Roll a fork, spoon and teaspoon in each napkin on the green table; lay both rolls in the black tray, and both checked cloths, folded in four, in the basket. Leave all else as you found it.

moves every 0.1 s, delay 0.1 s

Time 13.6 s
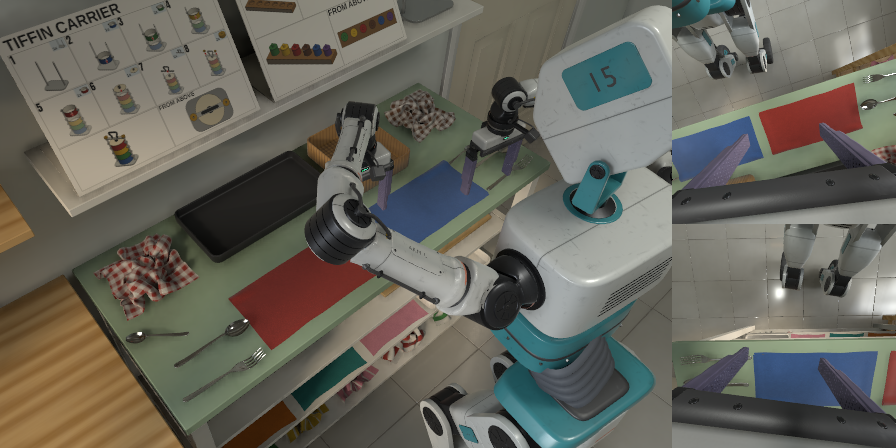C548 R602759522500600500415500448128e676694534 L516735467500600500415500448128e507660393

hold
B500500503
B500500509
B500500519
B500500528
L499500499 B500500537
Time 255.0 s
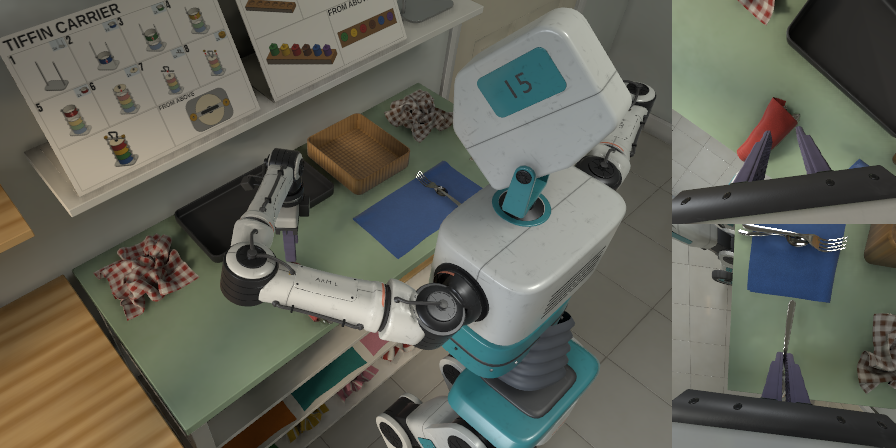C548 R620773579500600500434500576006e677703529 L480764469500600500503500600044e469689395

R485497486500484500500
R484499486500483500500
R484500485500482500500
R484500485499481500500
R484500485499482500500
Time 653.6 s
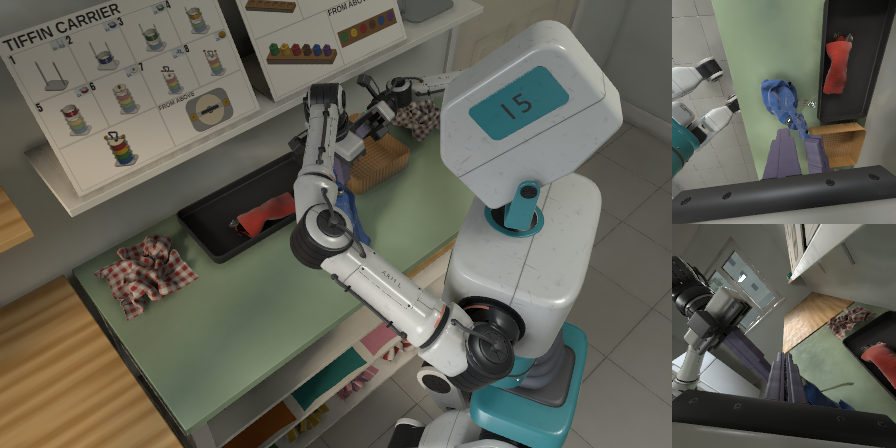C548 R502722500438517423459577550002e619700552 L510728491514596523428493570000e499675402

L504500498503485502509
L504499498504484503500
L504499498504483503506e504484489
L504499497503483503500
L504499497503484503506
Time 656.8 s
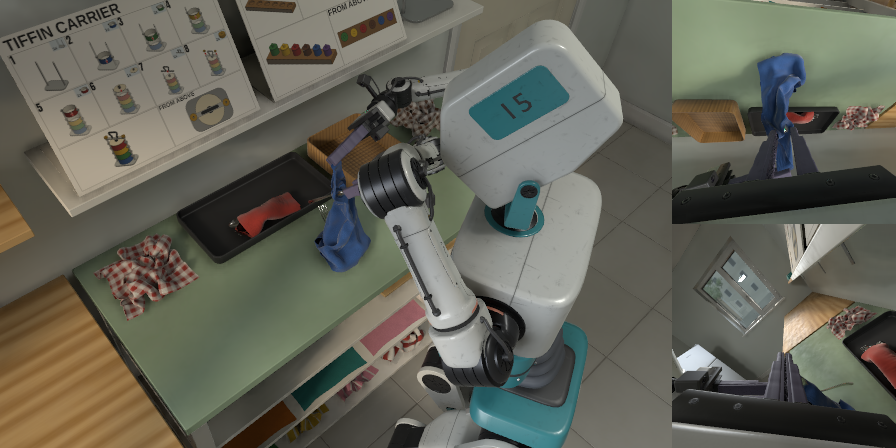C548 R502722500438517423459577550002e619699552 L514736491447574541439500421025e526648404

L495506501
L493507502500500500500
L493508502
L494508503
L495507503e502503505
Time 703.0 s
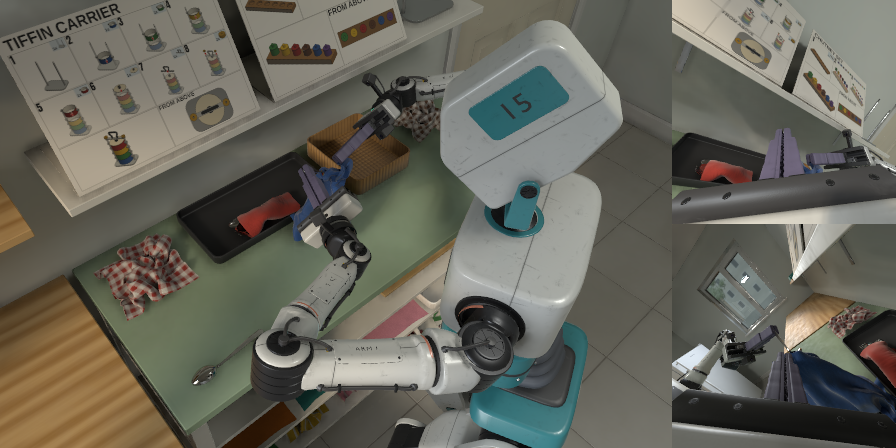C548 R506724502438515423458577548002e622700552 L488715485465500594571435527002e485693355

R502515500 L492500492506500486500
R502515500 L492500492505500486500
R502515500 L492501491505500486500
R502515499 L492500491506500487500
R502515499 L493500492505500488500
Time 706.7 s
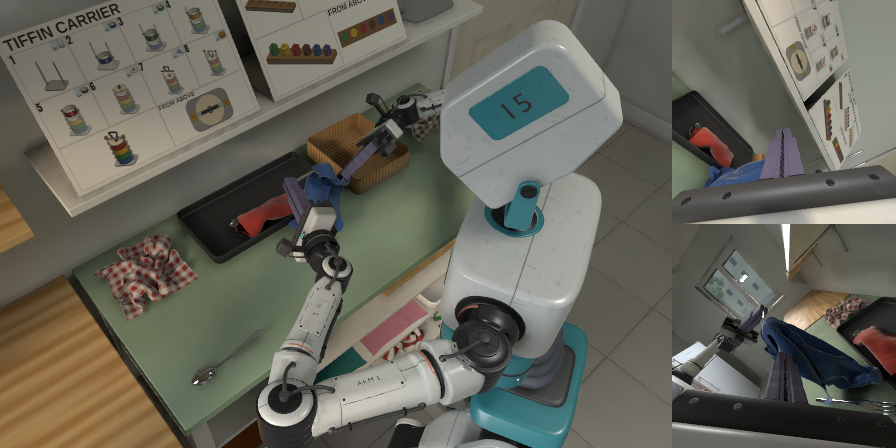C548 R509736502438515423458577549002e622704552 L480715476464500593533406512002e487704341

R502481501
R502480501
R501479501
R501480502e502494499
R502480503e503493499
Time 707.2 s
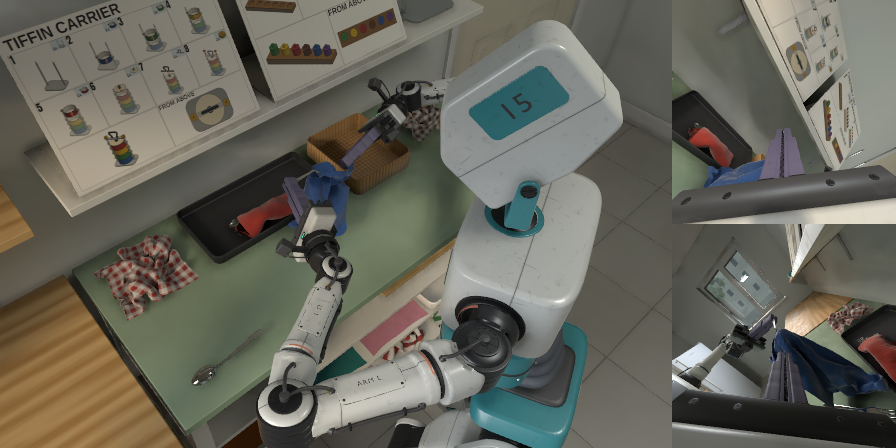C548 R510725503438516423458577549002e625702551 L480715476464500593533406512002e487704341

R502480502
R501480501
R499481500
R498481499
R497481496
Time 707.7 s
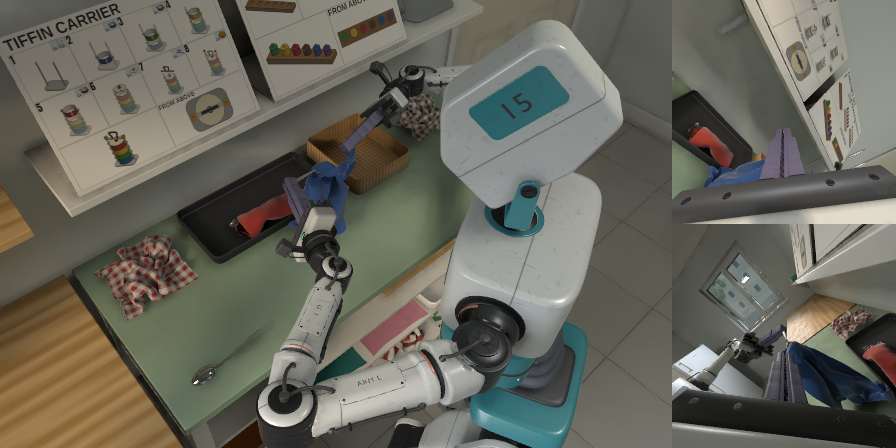C548 R510715503438516423458577549002e626700551 L480715476464500593533406512002e487704341

R496481495
R494482494
R493483493
R493484492
R492486491
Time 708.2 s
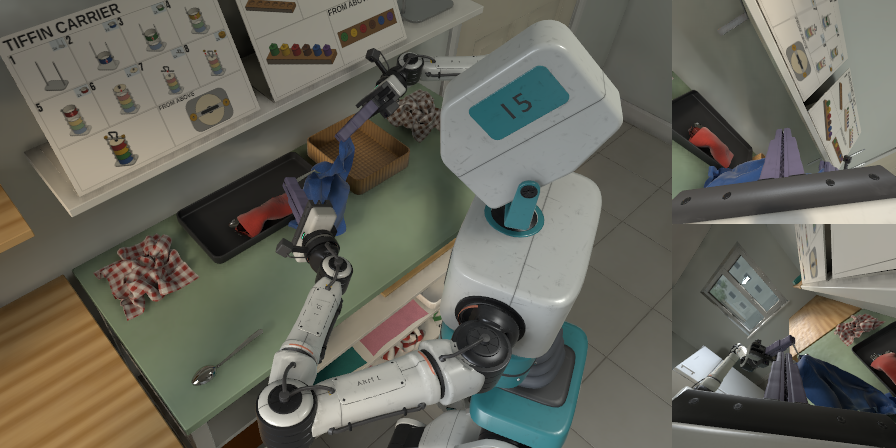C548 R507705500439516423458577549002e624697551 L480715476464500593532406512002e487704341

R490487489
R489488488
R489489487e488490499
R489491487e488490499
R488493486e487492499
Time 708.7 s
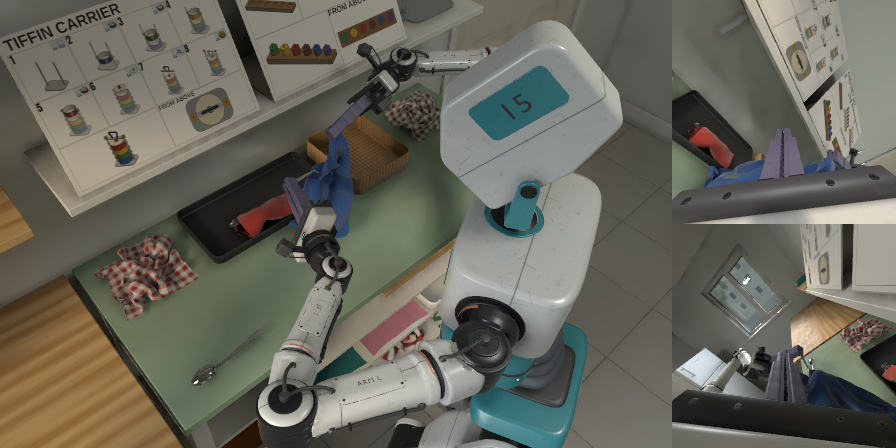C548 R501698494439516423458577549002e618692551 L480715476464500593532406512002e487704341

R488495486e487494499
R488497486e487495499
R488497485e486495499
R488499484e485494498
R488500485
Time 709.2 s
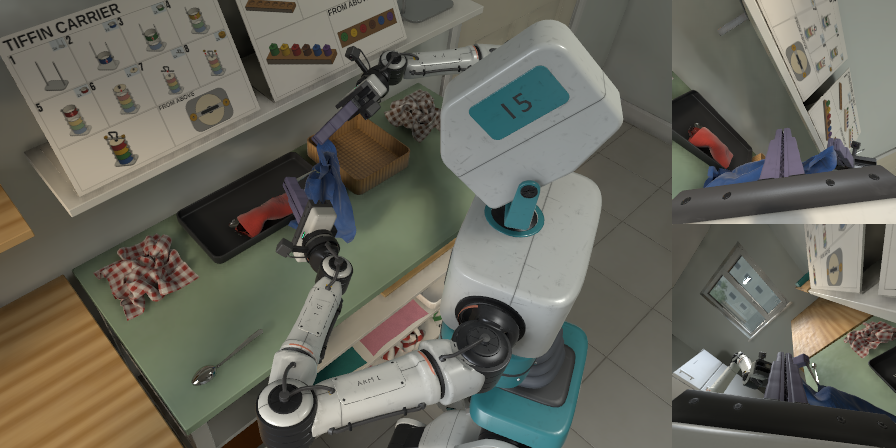C548 R495696486439516423458577549002e611689550 L480715476464500593533406512002e487704341

R489500487
R491500489
R493499492499500501500
R496499494
R498499497
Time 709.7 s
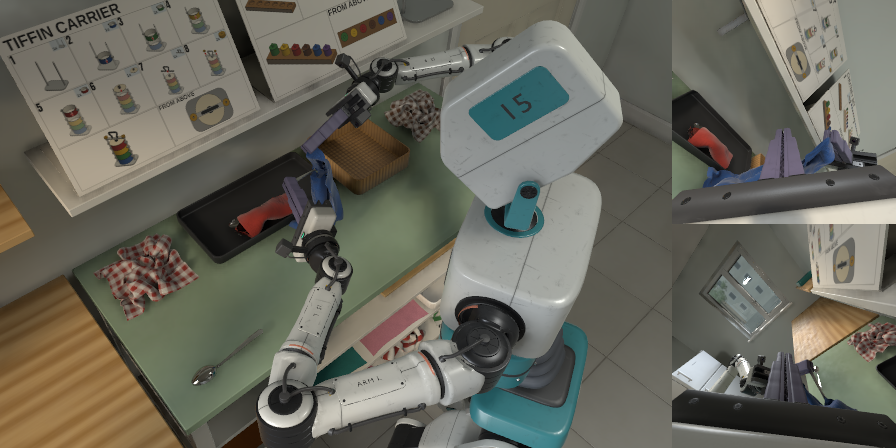C548 R490696480439515423458577548002e604687550 L480715476464499593532406511002e487704341

hold
hold
hold
hold
hold
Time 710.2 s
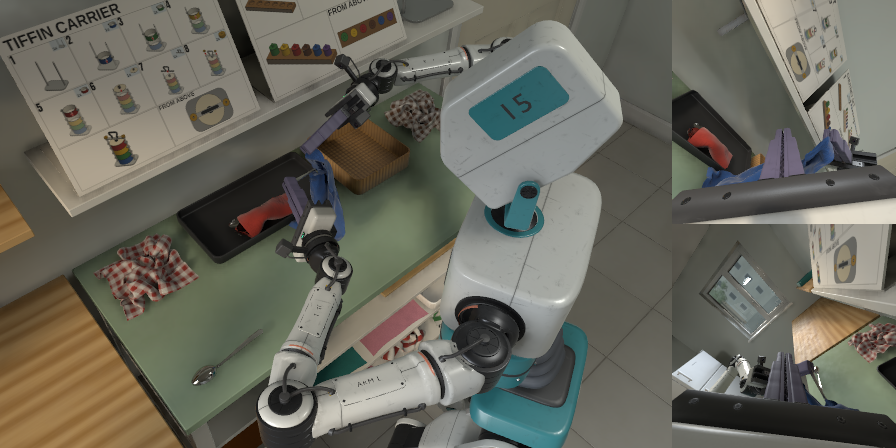C548 R489696479439515423458577548002e604687549 L480715476464499593532406511002e487704341

hold
hold
hold
hold
hold
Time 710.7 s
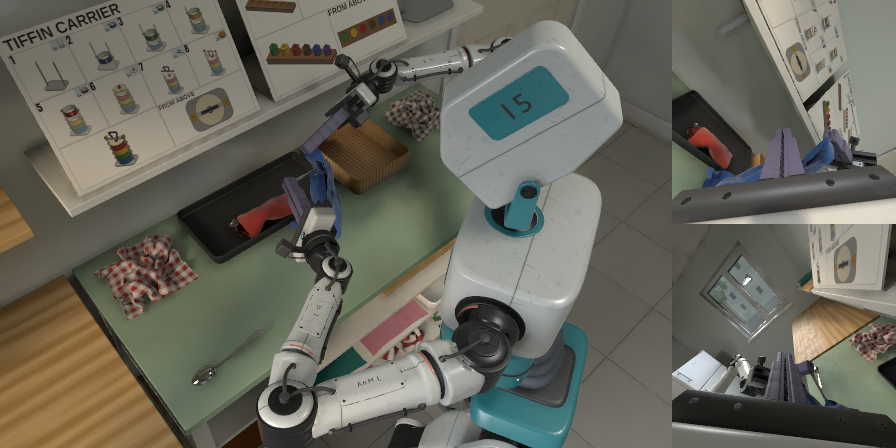C548 R489696479439515423458577548002e604687550 L480715476464499593532406511002e487704341

hold
hold
hold
hold
R499499499
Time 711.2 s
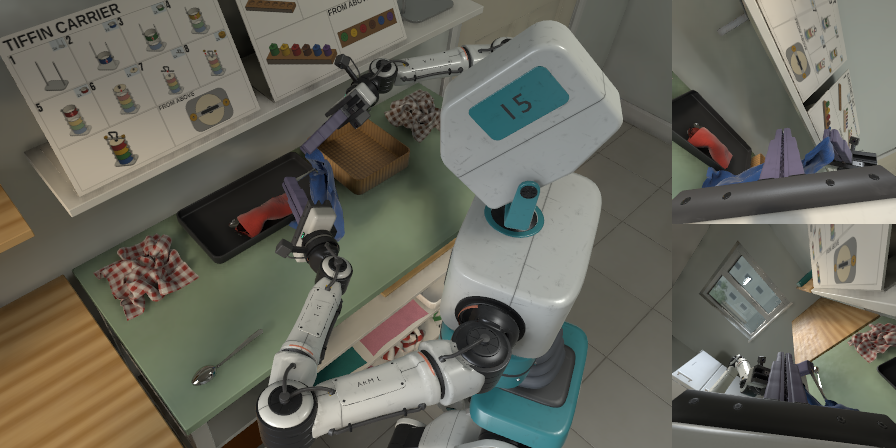C548 R489696479439515423458577548002e604687549 L480715476464499593532406511002e487704341

hold
R498499498
R497499497
R497499496
R498498496
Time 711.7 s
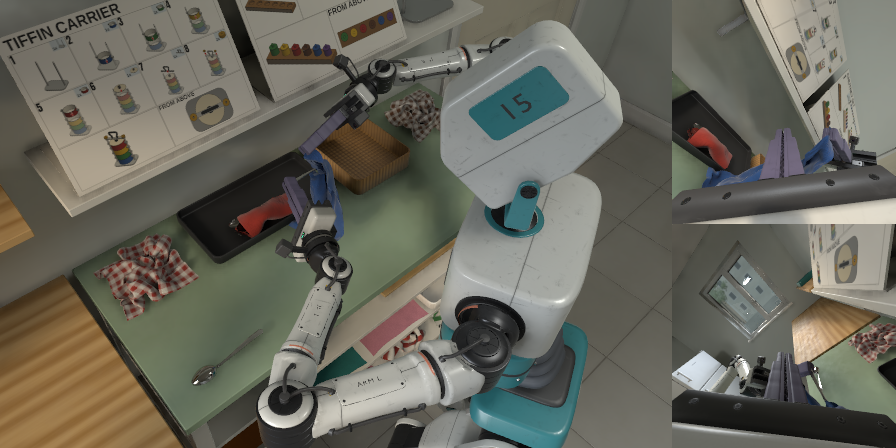C548 R489696478439515423458577548002e603687549 L480715476464499593532406511002e487705341

R498498496
R498498496
R498499497
R498498497
R497498497
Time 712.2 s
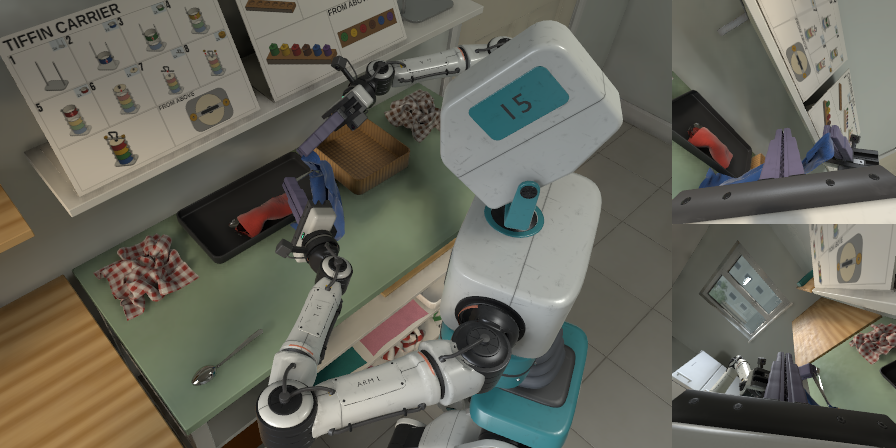C548 R488696477439515423458577548002e602687549 L480715476464499593532406511002e487704341

R497498497
R498498497
R498498496
R498498496
R498498497
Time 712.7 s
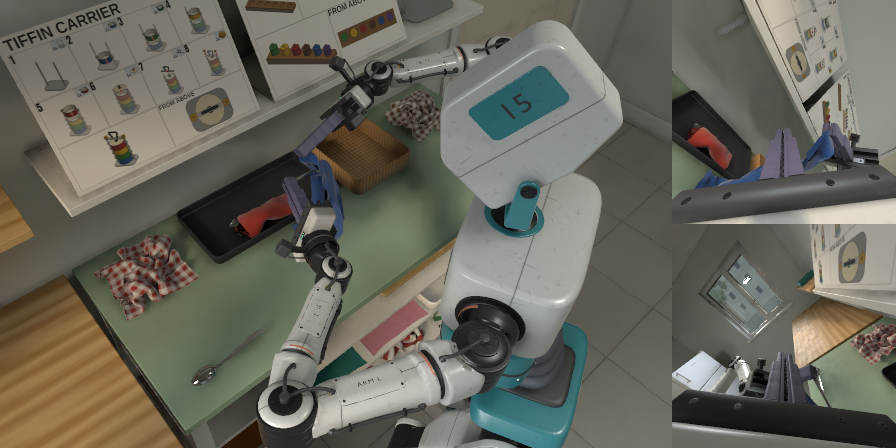C548 R487696476439515423458577549002e600686549 L480715476464499593532406511002e487705341

hold
hold
hold
hold
hold
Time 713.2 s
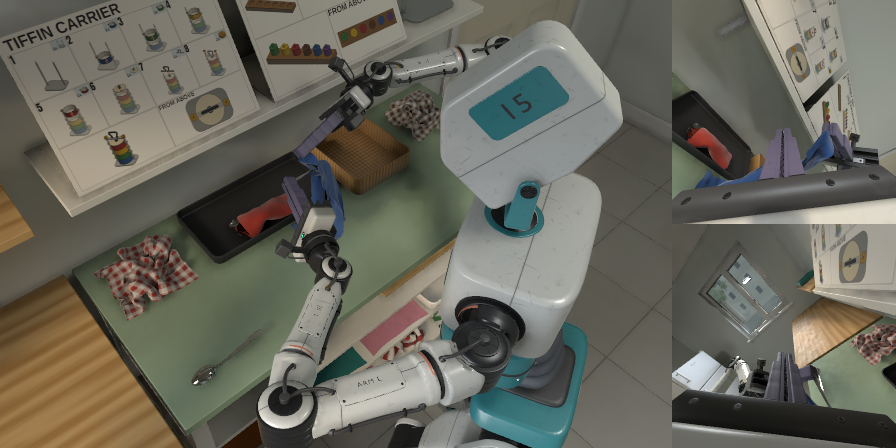C548 R486696475439515423458577549002e600686549 L480714476464499593532406511002e487705340

hold
hold
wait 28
R501498501
R503499503
R505500507
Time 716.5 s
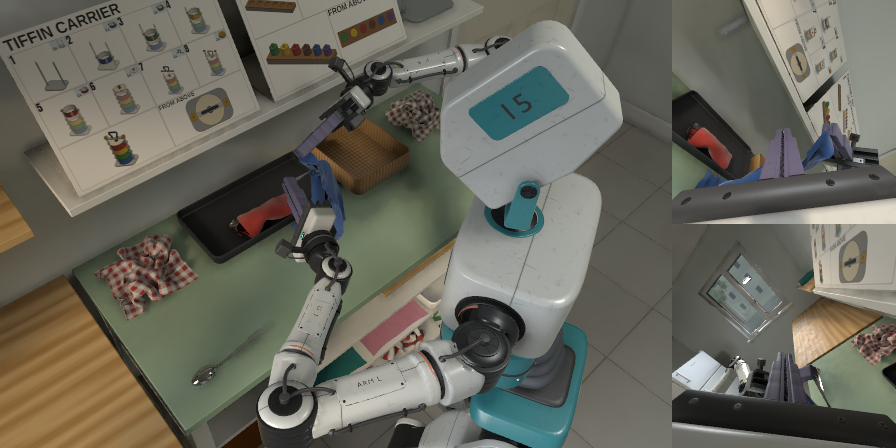C548 R486696476439515423458577549002e600686549 L480715476464499593532406511002e487705340

R507501510
R510501513
R512502516
R512503517
R512503517
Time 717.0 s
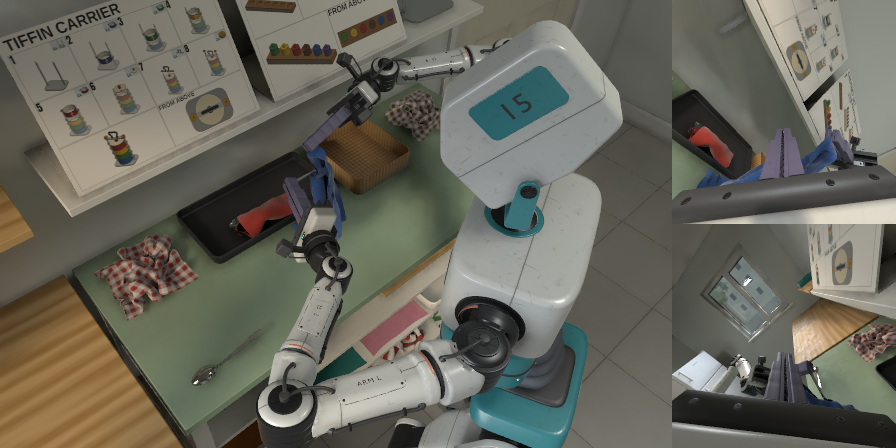C548 R491696482438515423458577548002e606688550 L480715476465500594532406512002e487704341

R513503517e515501501
R513503517
R513504517
R512505516
R511507515
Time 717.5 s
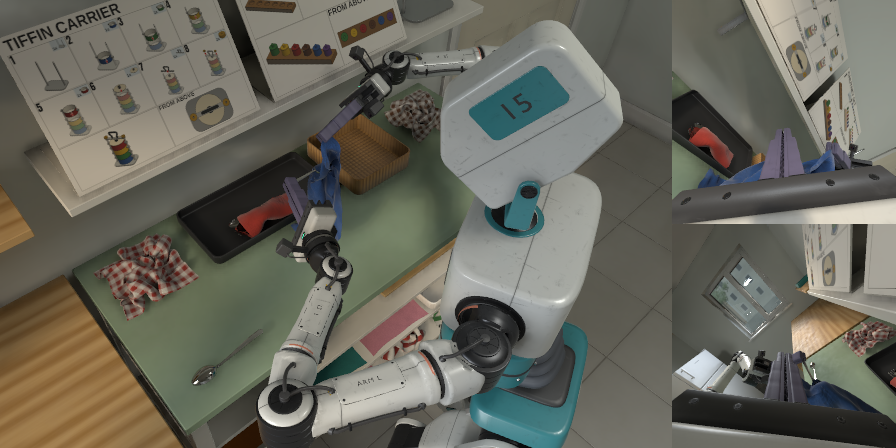C548 R498698491438514423458577548002e614691551 L480715476465500594533406512002e487704341

R511510515
R510512514
R510513513
R509514512
R508515511
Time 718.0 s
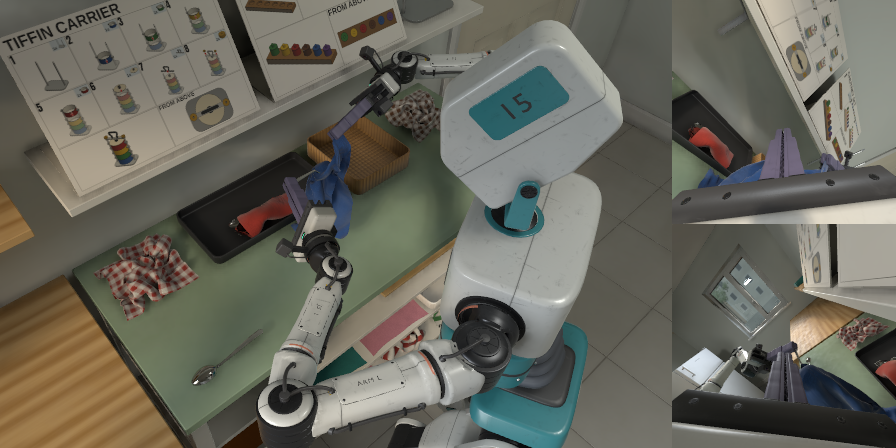C548 R504703499438514423458577548002e621695551 L480715476464500593532406512002e487704341

R506517510
R505518509
R504519508
R504519506
R503520505
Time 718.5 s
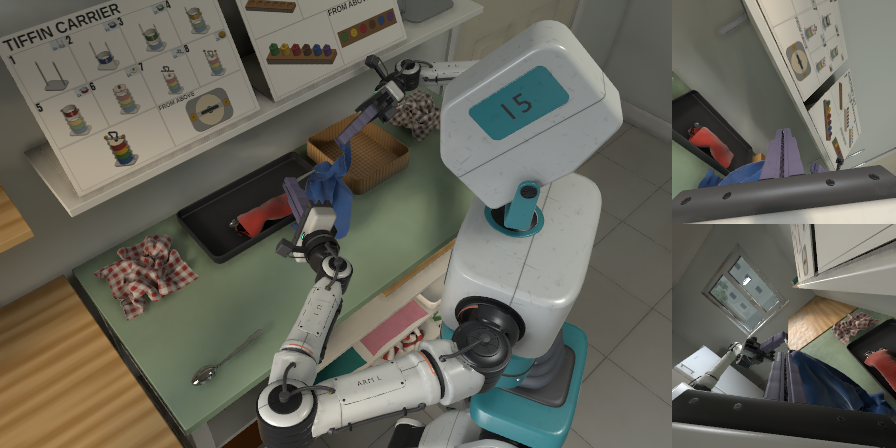C548 R507713505438514423458577548002e624699551 L480715476464500593532406512002e487704341

R502521504
R501521503
R500520502
R500518501
R500516501e497499500
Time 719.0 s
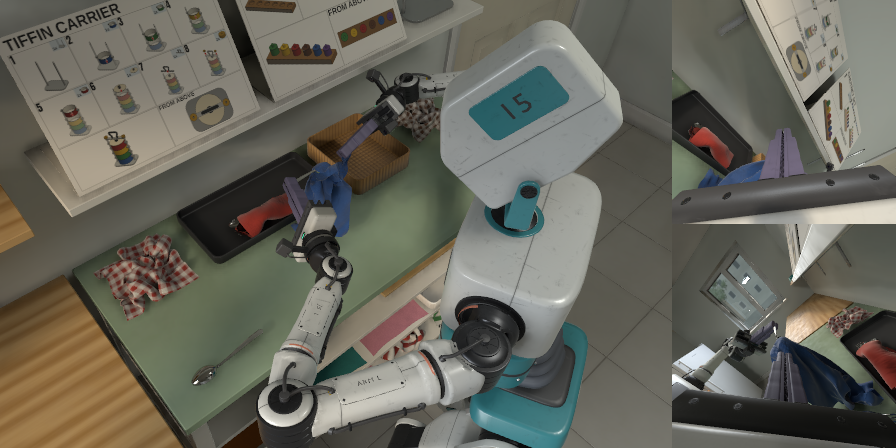C548 R508724507439514422458577548002e624702552 L480715476464500593533406512002e487704341

R500511501
R500507501
R500504501501500499500
hold
hold
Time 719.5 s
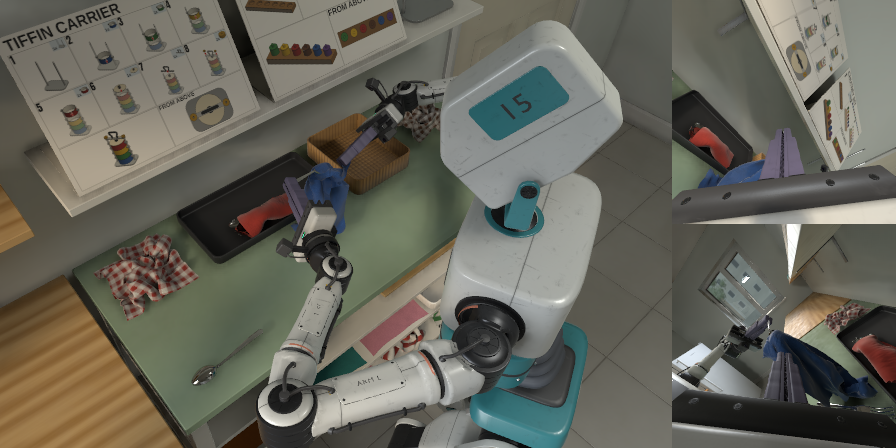C548 R508729507439515422458577548002e623702552 L480715476464500593533406512002e487704341

hold
hold
hold
hold
hold
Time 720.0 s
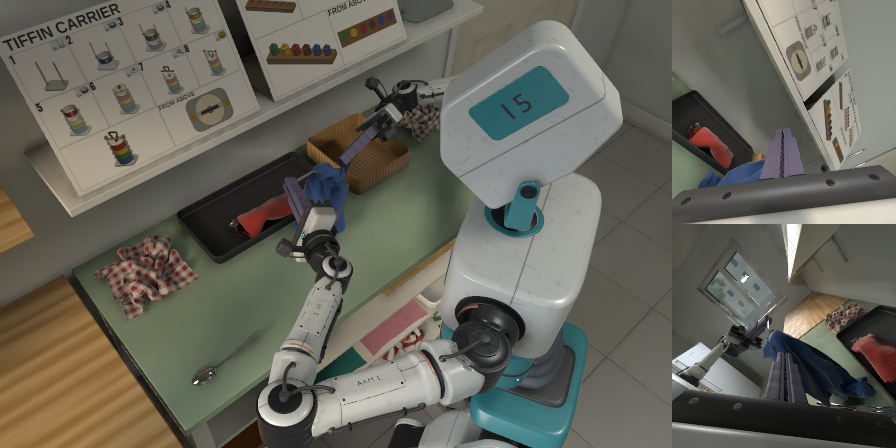C548 R508729507439515423458577548002e623702552 L480715476464500593533406512002e487704341

hold
R501501501
R502502502
R503502503
R503502504
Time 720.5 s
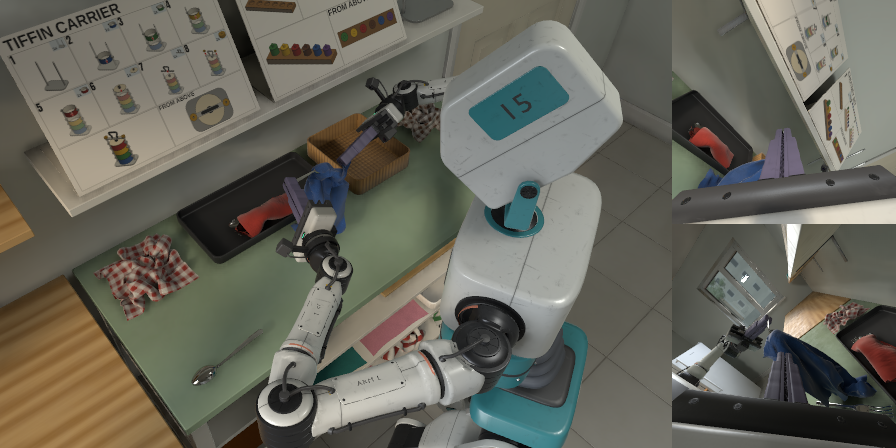C548 R509729507439515423458577548002e623702552 L480715476464500593533406512002e487704341

R502502504
R502502503
hold
hold
hold
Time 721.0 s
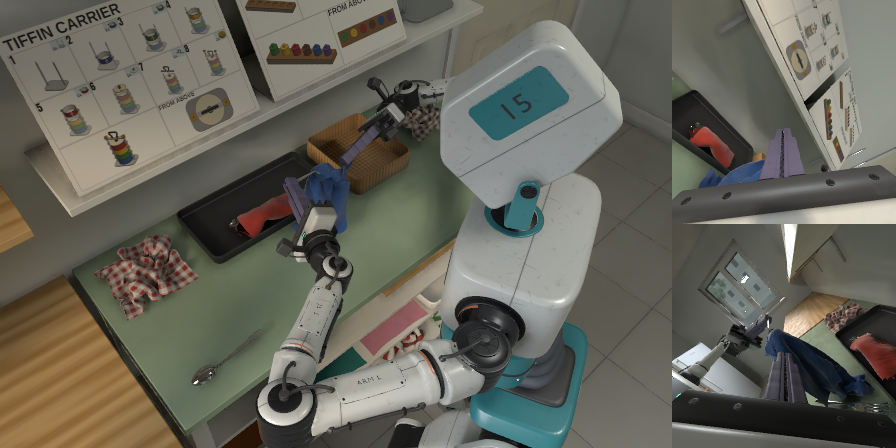C548 R510730508439515422458577548002e624702552 L481715477465500594533406513002e487704341

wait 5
R501501502
R502502503
R503503504
R503503505
R503503505
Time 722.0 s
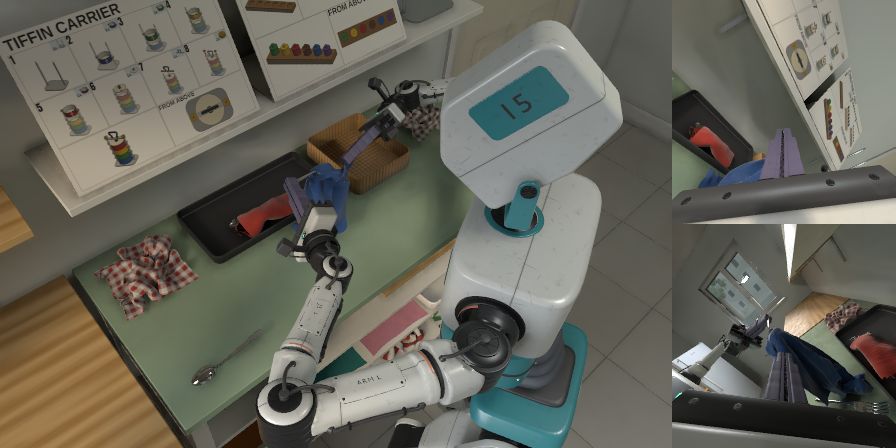C548 R510730509439515422458577548002e624703552 L481716477465500594533406513002e487704341

R503502505
R502502504
hold
hold
hold
